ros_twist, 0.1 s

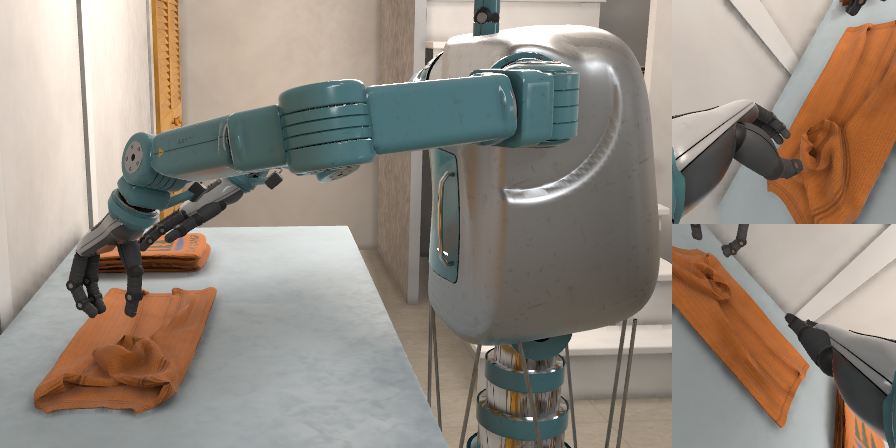R 519 -130 873, 4 2 -100, 99 16 5, 30, tips 57 103 74, 27 144 96, 5 154 102. L 618 142 881, -8 4 -100, -89 44 8, 38, tips 15 -22 124, 21 -73 125, 4 -75 125. Base. Camera 411 1287 1247, -8 -97 -22, -100 8 1

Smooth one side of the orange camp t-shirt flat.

right_twist: {linear: {x: -0.059, y: 0.114, z: -0.033}, angular: {x: 0.09, y: -0.20, z: 0.30}}
right_gripper: {position: 0.029}
right_thumb: {thumb_x: -0.016, thumb_y: 0.005, thumb_z: -0.001}
right_index: {index_x: 0.000, index_y: 0.000, index_z: 0.000}
right_middle: {middle_x: 0.000, middle_y: 0.000, middle_z: 0.000}
left_twist: {linear: {x: -0.039, y: 0.028, z: -0.004}, angular: {x: -0.01, y: -0.01, z: 0.29}}
left_gripper: {position: 0.035}
left_thumb: {thumb_x: 0.000, thumb_y: 0.000, thumb_z: 0.000}
left_index: {index_x: 0.000, index_y: 0.000, index_z: 0.000}
left_middle: {middle_x: 0.000, middle_y: 0.000, middle_z: 0.000}
cmd_vel: {linear: {x: 0.000, y: 0.000}, angular: {z: 0.00}}
